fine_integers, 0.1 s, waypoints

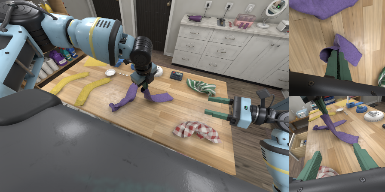R 464 -142 1017, 17 92 -34, 98 -18 -2, 68. L 476 158 1005, 20 0 -98, 89 -42 18, 2. Base. Head 22 52. Camera 140 28 1383, 57 23 -79, 38 -93 0
46377,-14229,101680,-16237,-13334,-11174,6832,47641,15810,100460,25466,16315,2562,240,0,0,0,3844,9070

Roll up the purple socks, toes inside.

46378,-14166,101587,-16302,-13257,-11140,6832,51926,13754,105871,28307,13586,3482,0,-6,15,0,3747,9081
